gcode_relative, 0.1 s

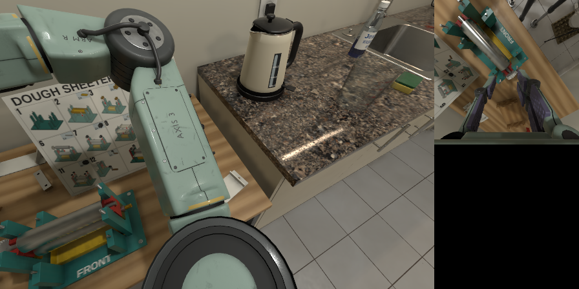R 292 400 1028, 1 0 -100, -98 22 -1, 42. Base. Head 2 52. Camera 231 2 1339, 62 2 -79, 3 -100 0

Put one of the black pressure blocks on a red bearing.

G91 G1 X-5.2 Y8.0 Z-0.5 A0.1 B0.1 C-4.0 S41.9
